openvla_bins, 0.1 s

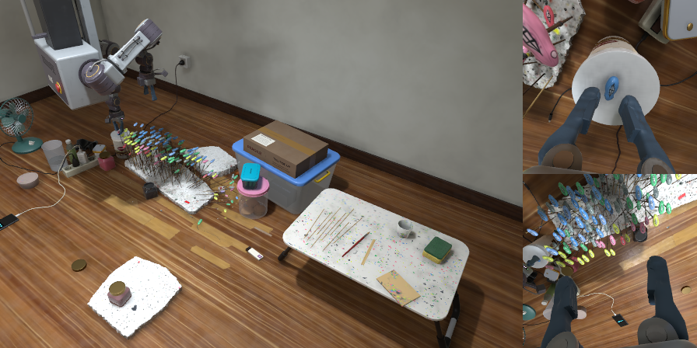R -534 -380 1850, -2 80 60, 64 47 -61, 72. L -811 -256 2195, -2 80 60, -89 -29 36, 21. Base. Camera 1306, 2 -80 -60

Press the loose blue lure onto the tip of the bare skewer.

128 128 128 128 128 128 255 128 129 129 128 128 128 73 128 128 128
